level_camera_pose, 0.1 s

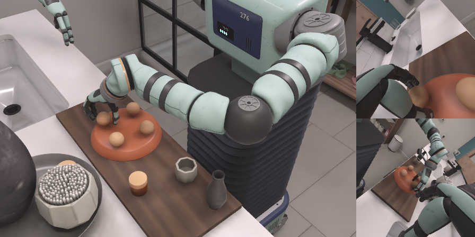R -318 499 893, 0 100 0, 55 0 -83, 81, tips 13 -10 103, 18 89 104, 3 90 105. L -192 636 692, 1 100 -1, 92 -1 -40, 49, tips 13 -8 104, 17 -70 105, 3 -69 105. Base. Camera 696, 0 68 74, 100 0 0
R420625473500600500555500417081t500500500i500500500m500500500 L452659423501600499592499460049t500500500i500500500m500500500 B500500500

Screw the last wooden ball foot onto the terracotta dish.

L452659423500600500600500505049
